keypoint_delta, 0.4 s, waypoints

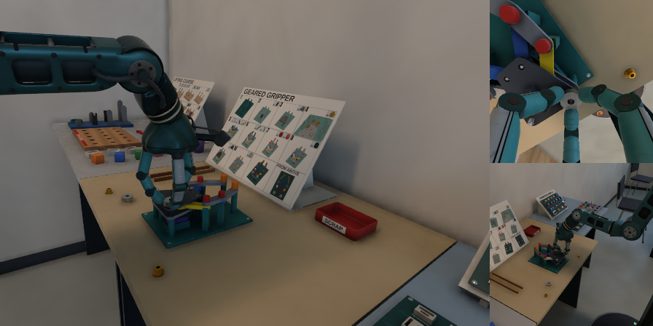R -123 234 487, -1 100 -1, -50 -1 -87, 21, tips 0 -19 152, 16 9 152, -16 9 151. Base. Camera 318, 2 31 95, 100 -7 0

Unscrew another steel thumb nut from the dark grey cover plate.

R500500499471500491528501513t500515493i482490490m516490491 B500500500
